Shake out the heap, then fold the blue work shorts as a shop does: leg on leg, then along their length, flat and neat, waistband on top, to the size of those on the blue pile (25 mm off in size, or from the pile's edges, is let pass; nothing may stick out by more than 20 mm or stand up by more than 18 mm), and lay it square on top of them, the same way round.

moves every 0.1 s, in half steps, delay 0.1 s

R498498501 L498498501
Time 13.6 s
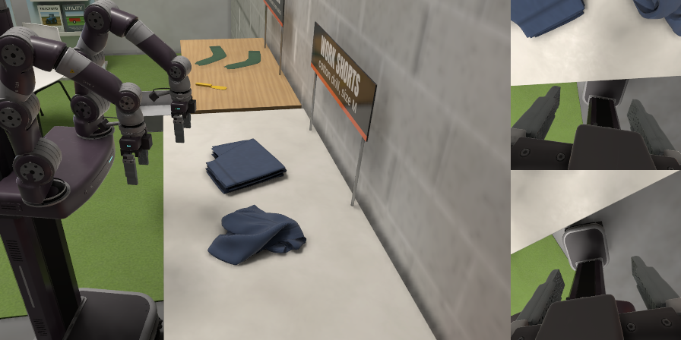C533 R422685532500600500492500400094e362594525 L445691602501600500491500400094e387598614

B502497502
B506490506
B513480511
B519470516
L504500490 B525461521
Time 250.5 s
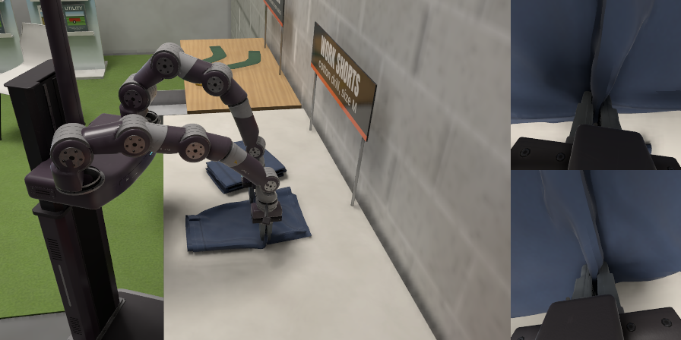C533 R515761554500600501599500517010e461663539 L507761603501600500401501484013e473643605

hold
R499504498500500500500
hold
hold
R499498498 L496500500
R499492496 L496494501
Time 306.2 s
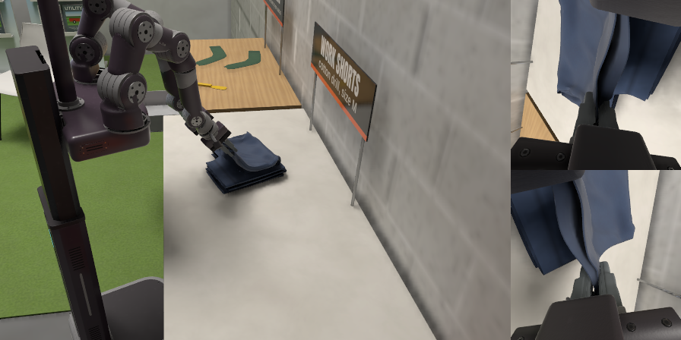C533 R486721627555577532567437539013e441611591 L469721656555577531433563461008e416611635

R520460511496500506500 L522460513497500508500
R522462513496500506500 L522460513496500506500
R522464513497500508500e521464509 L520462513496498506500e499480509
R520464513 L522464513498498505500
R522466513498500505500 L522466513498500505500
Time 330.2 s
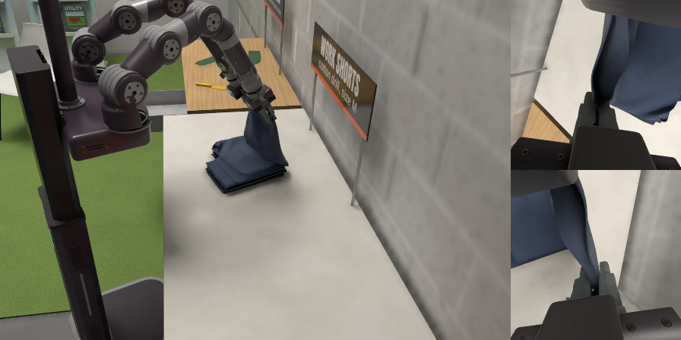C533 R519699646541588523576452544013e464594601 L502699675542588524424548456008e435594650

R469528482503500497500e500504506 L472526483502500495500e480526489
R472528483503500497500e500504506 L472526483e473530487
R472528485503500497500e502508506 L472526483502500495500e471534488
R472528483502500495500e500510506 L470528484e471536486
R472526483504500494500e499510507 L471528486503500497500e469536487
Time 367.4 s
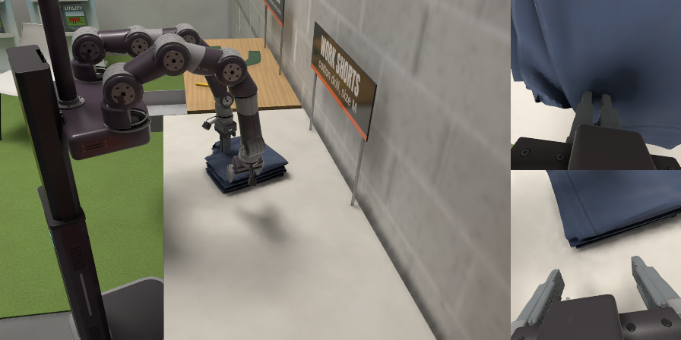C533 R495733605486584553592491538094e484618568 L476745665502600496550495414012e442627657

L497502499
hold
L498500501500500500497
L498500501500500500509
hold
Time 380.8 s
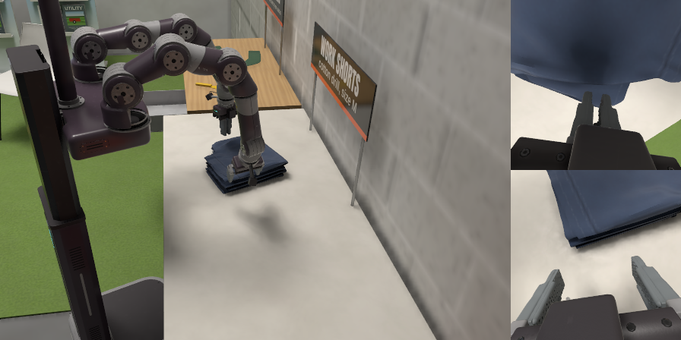C533 R495733605486584553592491538094e484618568 L475734684499600500425500434012e438620666

B508500500
B521500500
L503500501500502500500 B533500500
R506504504 L506504504 B537500500
L506504504500500500500 B532500500
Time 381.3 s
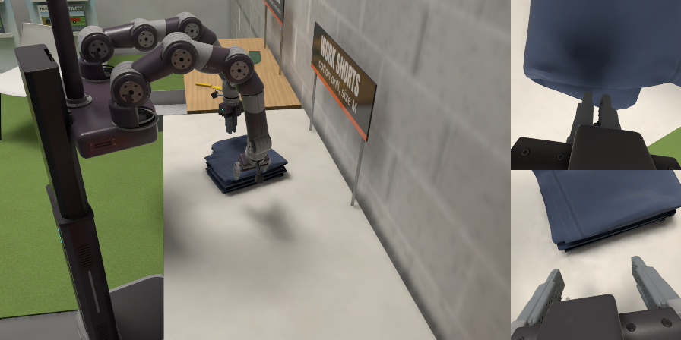C533 R503732610487583553592491537094e491618572 L483733688500600500425500434012e445621670

B520500500
hold
hold
hold
L501500502
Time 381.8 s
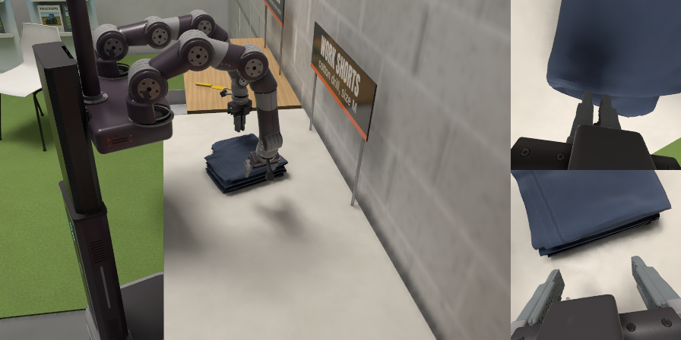C533 R508732613487583553592491537094e499617576 L489733691500600501425501434012e453619674

hold
hold
hold
hold
hold
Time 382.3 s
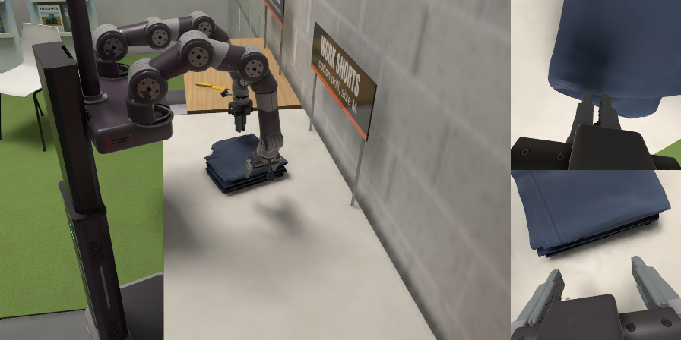C533 R509733613486584553592491538094e499618577 L490734692500600500425500434012e452620674

hold
L498504501
L498510501
L497516499
L496518500
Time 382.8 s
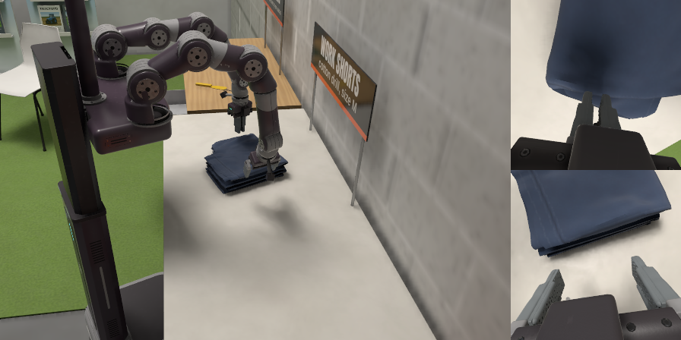C533 R509733613486584553592491538094e499618577 L490736692500600500425500434012e452621674

L495522498
L495524498
L496524500
L496524500
L496522500
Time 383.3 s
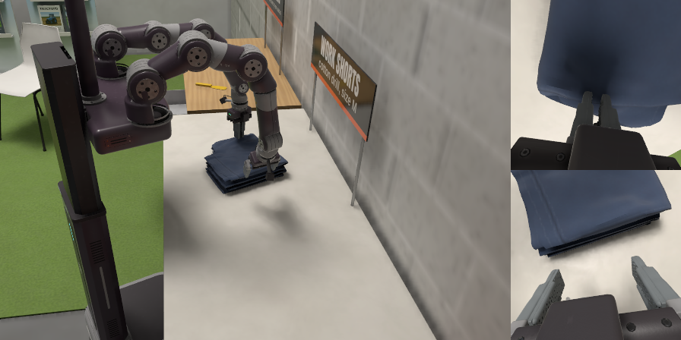C533 R509733613486584553592491537094e499618576 L489742692500600500425500434012e453627674

L496520500
L497514499
L497510499
L497504499
hold
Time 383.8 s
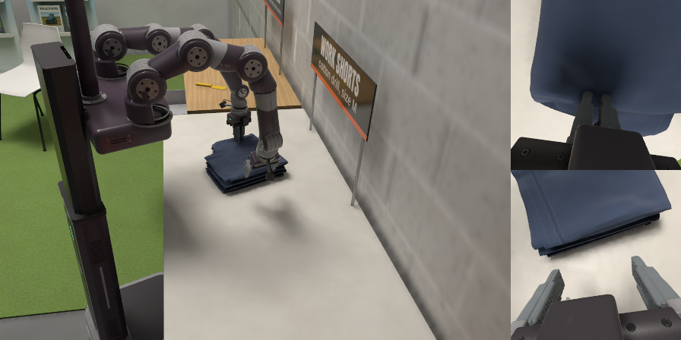C533 R509733613486584553592491537094e499618576 L489747692500600500425500434012e452632674

hold
hold
L497504499
L497510499
hold
hold
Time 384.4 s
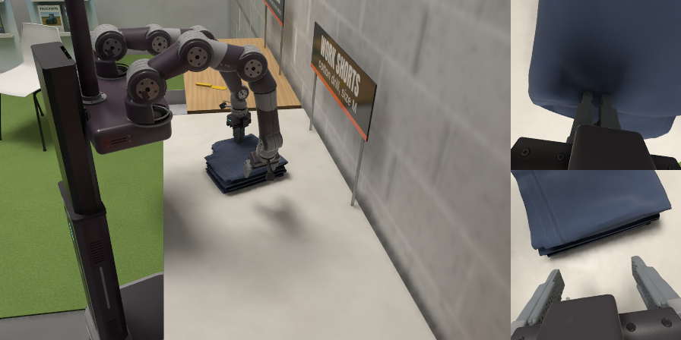C533 R509733613486584553592491538094e499618576 L489748692500600500425500434012e452633674

hold
hold
L498502501
L498504501
hold
hold
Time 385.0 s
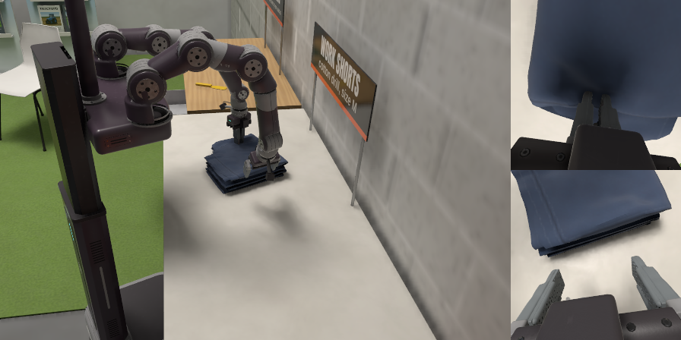C533 R509733613486584553592491538094e499618576 L489748692500600500425500434012e452634674

L497502499
L497504499
hold
hold
L496506500
L496508500
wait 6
L497506499498500501505
hold
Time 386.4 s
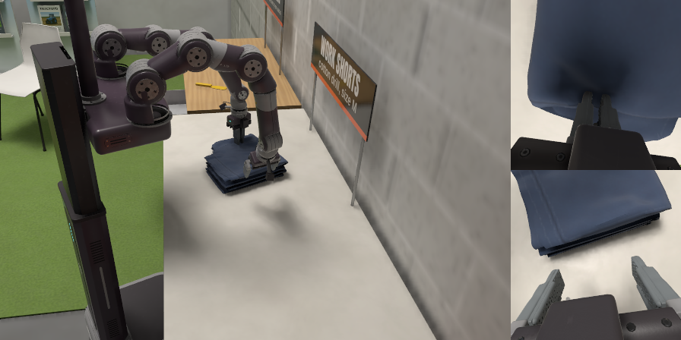C533 R509733613486584553592491538094e499618577 L489749692500600500425501434012e452634674

hold
hold
L496506500500500500507
hold
L496508500500500500507
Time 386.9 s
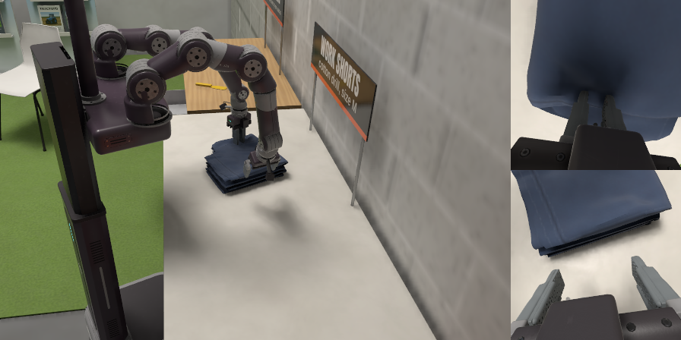C533 R509733613486584553592491538094e499618577 L489749692500600500425500434022e452634674

hold
L496506500501500502506
hold
L497508499500500500507
hold
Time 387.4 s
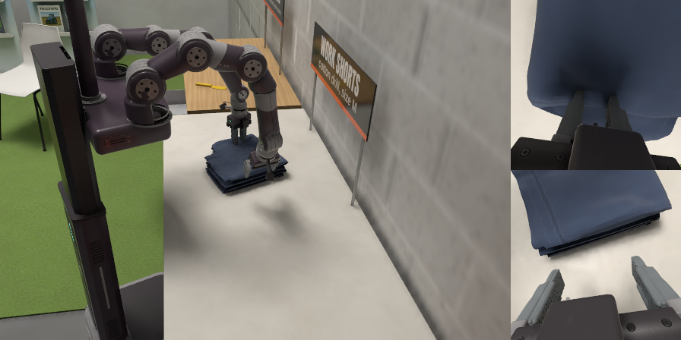C533 R509733613486584553592491537094e499618577 L489749692500600500425500434032e452634674

L496506500500500500507
hold
L496508501501500502506
hold
L496506500
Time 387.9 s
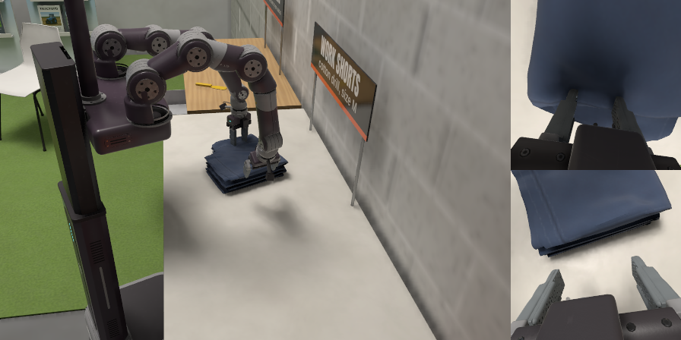C533 R509733613486584553592491538094e499618577 L489749692500600500424500434049e452634674

hold
hold
L496508500500500500508
hold
L496506500500500500507
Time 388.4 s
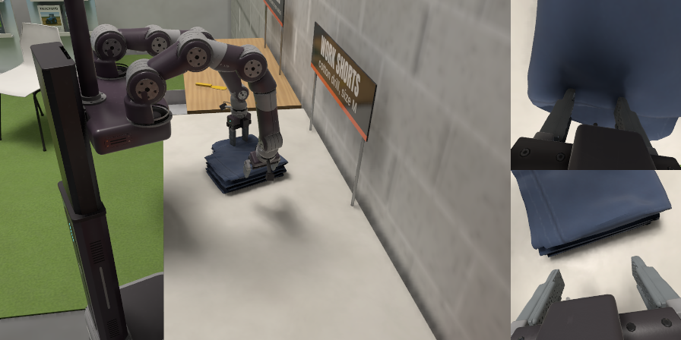C533 R509733613486584553592491538094e499618577 L489749692500600500424501435056e452634674

hold
L496508500498498501508
hold
L496506500501500502507
hold
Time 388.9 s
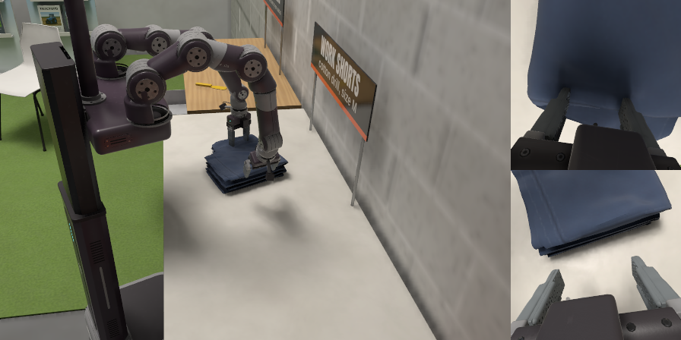C533 R509733613486584553592491538094e499618577 L489749692501600500425500434074e452634675

L497508499500500500507
hold
L496506501500500500508
hold
L496506500501500502507
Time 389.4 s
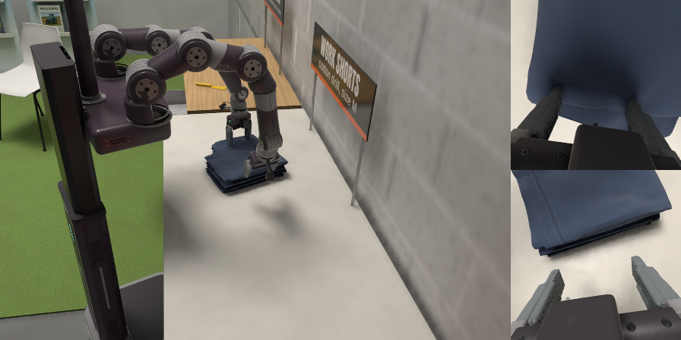C533 R509733613486584553592491538094e499618577 L489749692501600500425501434087e452634674

hold
hold
hold
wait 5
L496500500
L496492500
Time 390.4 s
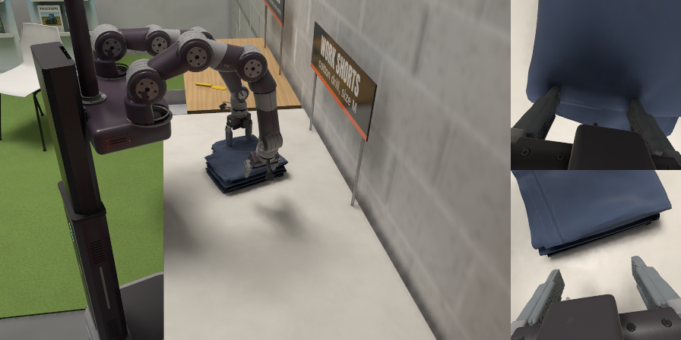C533 R509733613486584553592491538094e499618577 L489749692500600500425501434093e452634674

L497482499
L497472499
L497466499
L496464500498500501500
L496462500
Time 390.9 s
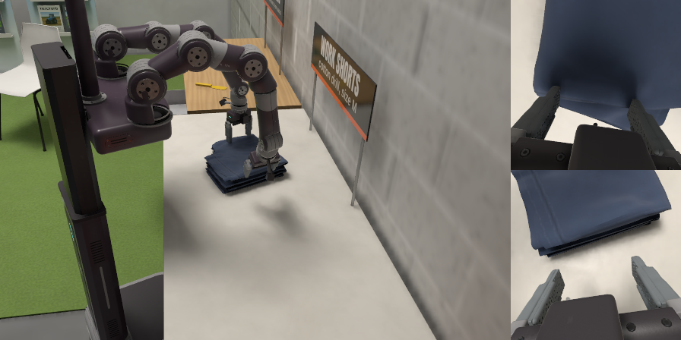C533 R509733613486584553592491538094e499618576 L489743692500600500425500434094e453628674

L498464501
L498466501
L497470499
L497476499
L497482499
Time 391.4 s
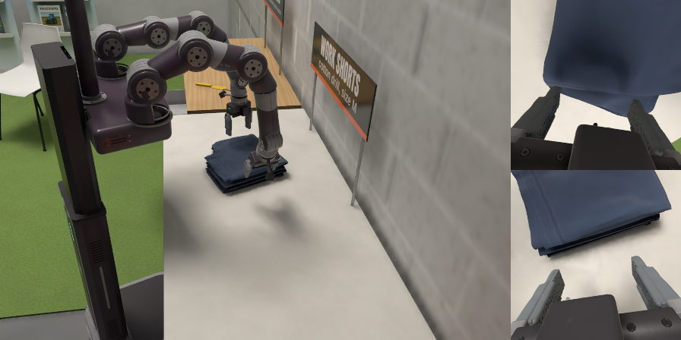C533 R509733613486584553592491538094e499618576 L488734692500600500425500434094e452620675

hold
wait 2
L498498501
hold
hold
R499498507497500499493 L494498500499500498500
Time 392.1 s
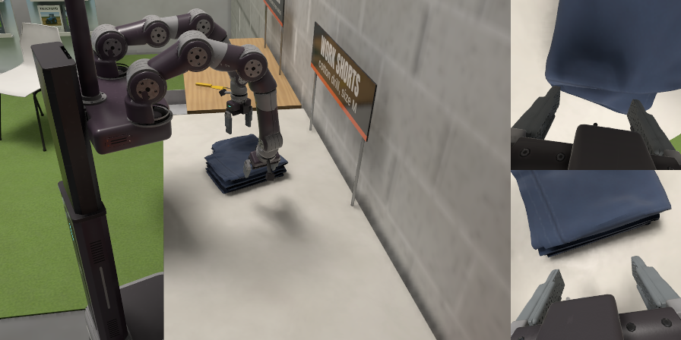C533 R509733613486584553592491538094e499618576 L489733692500600500425500434094e452618674

R499500513492498497486 L491498504497500497500
R499500520490498496500 L488498507495500493500
R502500525488498496493 L485498510493502492500
R504500531485496495500 L482498509493502492500
R503500533483496494493 L480500510493502492500
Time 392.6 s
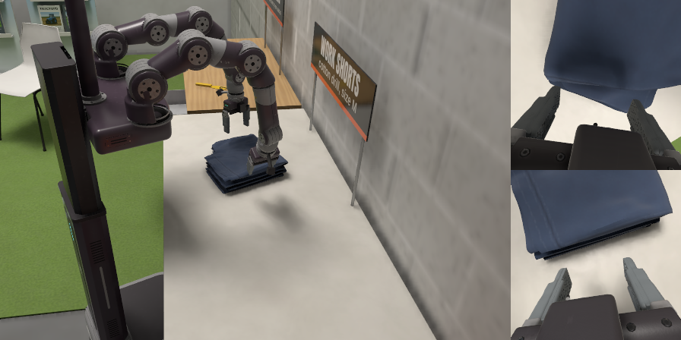C533 R510733618487588546591492540073e497617582 L486733693504600495424500435094e450617677

R503500533481496495500 L480500508492502490500
R503500535480496493492 L478498511491502488500
R504500537480496493500 L477496513491502488500
R502500538480496493493 L476496514489500489500
R504500537480496493500 L475498512488502487500
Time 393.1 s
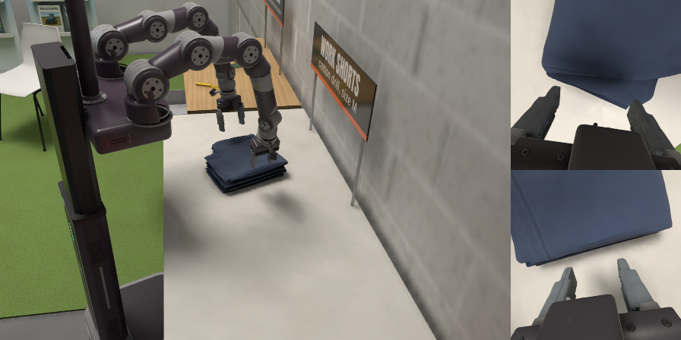C533 R511734627490595529589495545051e494615595 L481733697513598488423502436094e446615684

R504498537483496494493 L475498512488502487500
R503498535483496494500 L475498512488502487500
R504500531483496494493 L477496512488502487500
R504500526485496495500 L475496512488502487500
R504498522487498494493 L475496512490502487500
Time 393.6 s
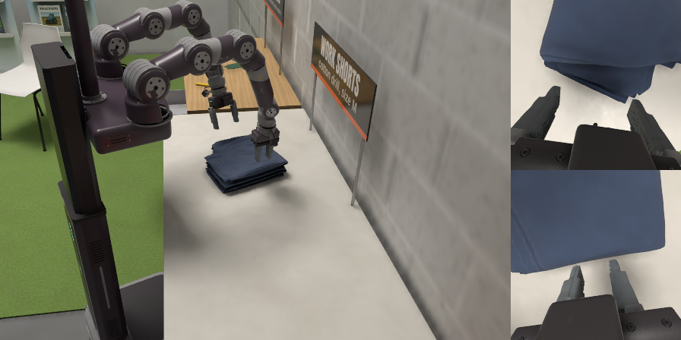C533 R512734637494599512587499549037e490616607 L475732701524594477423504437094e439615692

R502498516490498496500 L477496512491502488500
R503500512490498496495 L476498510489502489500
R501504508 L478498509489502489500
R501508504495500498496 L480496508492502490500
R501514502497500497500 L481496507492502490500
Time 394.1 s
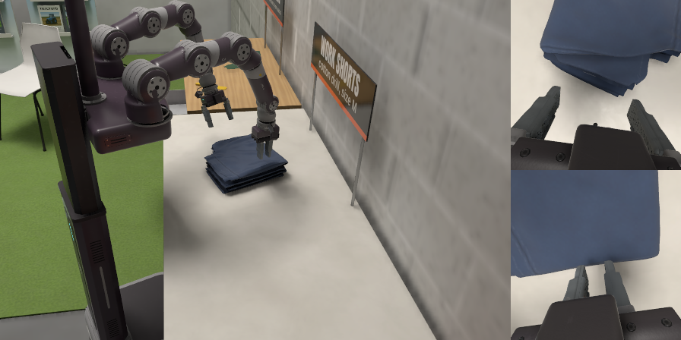C533 R513735641497600504586500550021e486619612 L469732704533589468422507438094e432617700

R501518502497500497496 L483496507493502492500
R499522503497500497500 L485496506493500492500
R501520502497500497495 L487498505495500493500
R499518498 L488498503496500495500
R499512498 L492498501497502497500
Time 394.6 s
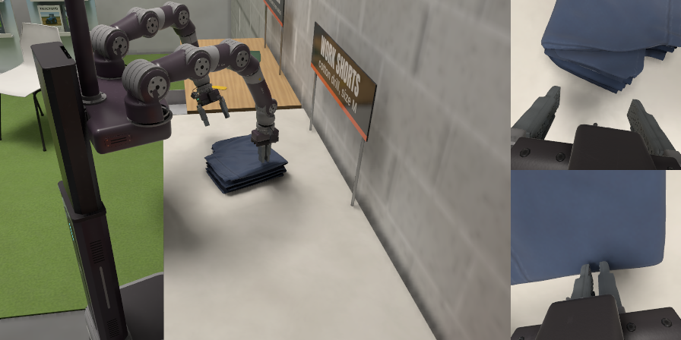C533 R514740642500600500586500550012e485625613 L465732707538585463422508438094e426619704

R499508498
hold
R499498498
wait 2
R499498496
hold
L500496496
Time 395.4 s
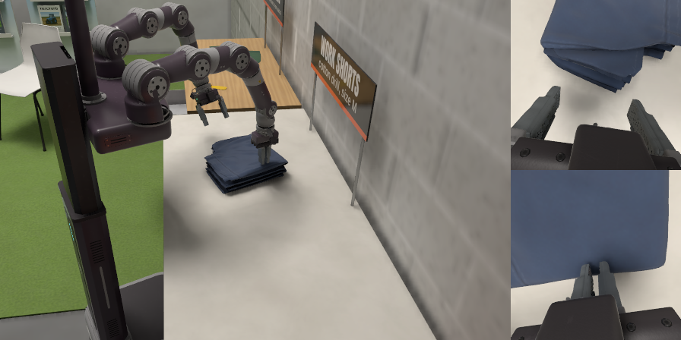C533 R514742642500600500586500550012e485627614 L465732707539584462421508439094e425620705

hold
hold
hold
R499502498
R500506496
R500510496
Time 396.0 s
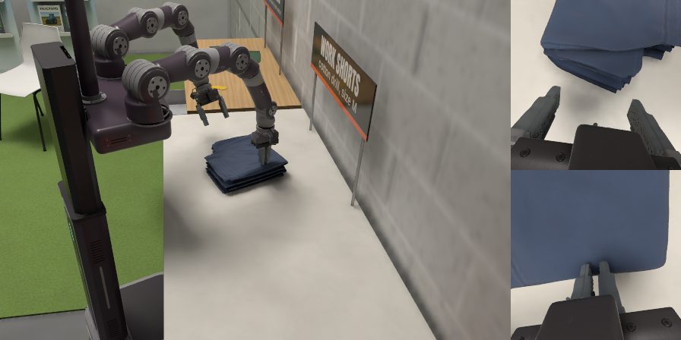C533 R514742642500600500586500550012e485628614 L465732707539584462421508439094e425620705

R500512494
R500512494
R502512495
R500510496
R500506496
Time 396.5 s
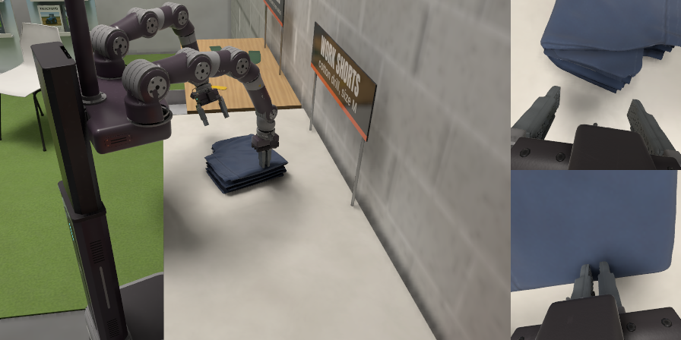C533 R514746642500600500586500550012e485631613 L465732707539584462421508439094e425620705

R501502497
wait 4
R499498496
R500498496
R500498496
hold
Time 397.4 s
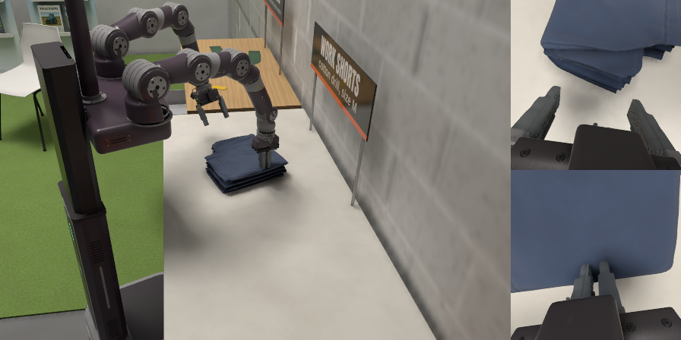C533 R515747641500600500586500550012e486632613 L465732707539584462421508439094e425620705

hold
R499506496
R499510496
R499508498
hold
hold
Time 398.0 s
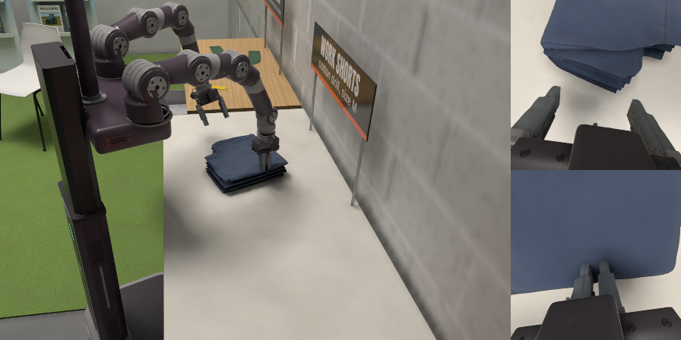C533 R515748641500600500586500550012e486634613 L465732707539584462421508439094e425620705

R499502496
R499504496
hold
hold
R499502498
R499504498
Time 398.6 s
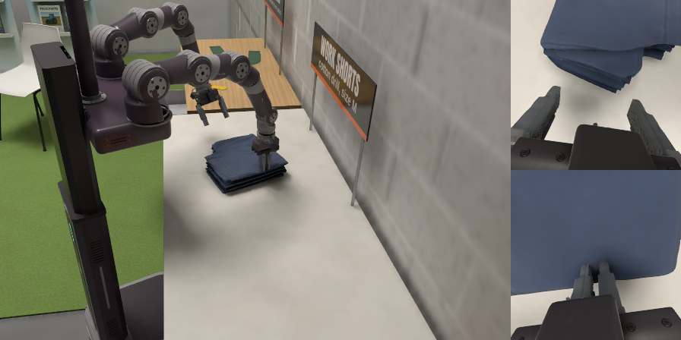C533 R515748641500600500586500550012e486634613 L465732707539584462421508439094e425620705

hold
hold
R499504496500500500505
hold
R497504497500500500506
